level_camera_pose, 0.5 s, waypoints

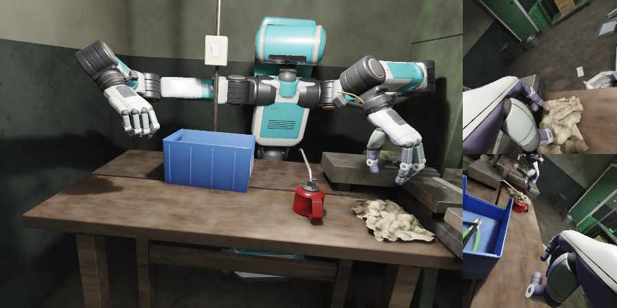R -207 173 650, 12 99 4, 80 -7 -59, 9, tips 18 28 104, 18 68 105, 7 36 87, -9 31 79, -18 32 70. L 350 194 550, 5 100 6, -56 -2 83, 40, tips 15 -20 122, 21 -75 123, 4 -75 123, -12 -76 120, -28 -77 107. Camera 1036, 2 29 96, 100 -5 0
R448543413512599504580493441009t500500500i500500500m500500500r500500500l500500500 L587548387505600506444498583040t500500500i500500500m500500500r500500500l500500500

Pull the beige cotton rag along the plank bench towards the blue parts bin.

R439559409513599495593486467009t500500501i500501501r500500499l500500501 L591560386505600506444498583040l500500501
